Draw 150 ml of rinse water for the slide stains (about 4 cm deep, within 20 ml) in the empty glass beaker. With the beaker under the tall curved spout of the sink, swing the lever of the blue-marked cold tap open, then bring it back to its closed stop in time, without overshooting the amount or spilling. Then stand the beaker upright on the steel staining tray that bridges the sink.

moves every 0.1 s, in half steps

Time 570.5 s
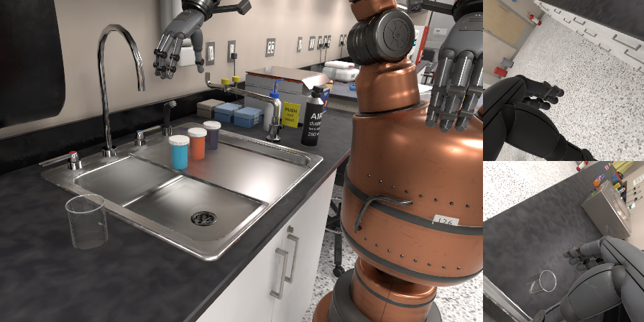C524 R473528421501600500448500415081t513490603i518589604m503590605r489590602e541438467 L562524351500600501552499586081t513510603i518411604m503411605r489410602e637433387

hold
R500502500 L500502500
R500510500e500510500 L500510500e500510500
R500520500e500522500 L500520500e500522500
R502530501e502532501 L500530500e502532501
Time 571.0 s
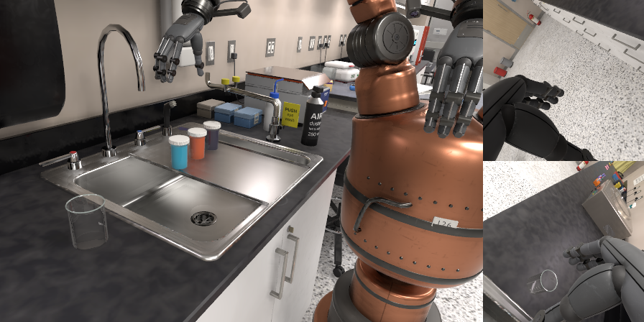C524 R473531421501600500448500415081t513490603i518589604m503590605r489590602e541440467 L562526351500600501552499585081t513510603i518411604m503411605r489410602e637436387

R502536501e502538501 L500536500e502538501
R500546500e498544499 L502546501e498542499
R500554500e494546499 L502554501e494544499
R500548500e497544498 L500548500e496544500
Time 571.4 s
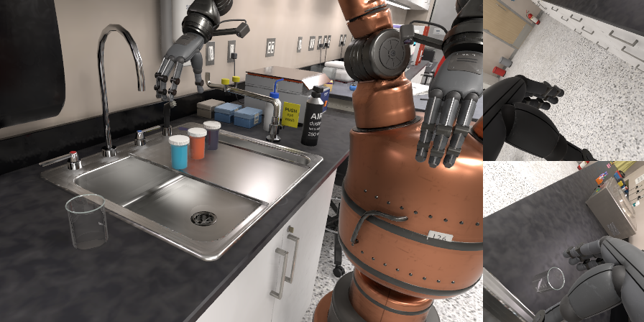C524 R473539421501600500448500415081t513490603i518589604m503590605r489590602e540449467 L562535351500600501552499585081t513510603i518411604m503411605r489410602e636445387

R500544500e500542500 L500544500e498542499
R500538500e502540501 L500538500e502542501
R502540501e502542501 L502540501e502542501
R500540500e500542500 L500542500e502542501
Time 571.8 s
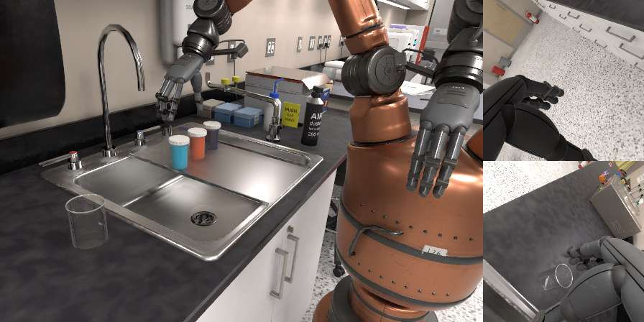C524 R473550421501600500448500415081t513490603i518589604m503590605r489590602e540458467 L562545351500600501552499585081t513510603i518411604m503411605r489410602e636454387

R500544500e500542500 L500544500e500542500
R500542500e500542500 L500540500e500542500
R502542501e500542500 L502540501e500542500
R502538501e502540501 L502538501e502542501
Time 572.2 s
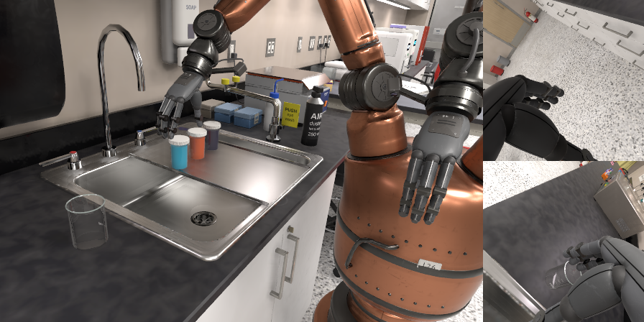C524 R473559421501600500448500415081t513490603i518589604m503590605r489590602e540467467 L562555351500600501552499586081t513510603i518411604m503411605r489410602e636463387

R500540500e500542500 L500542500e500542500
R500542500e500542500 L500542500e498542499
R500540500e500540500 L500540500e501542498
R500538500e502540501 L500538500e503540499
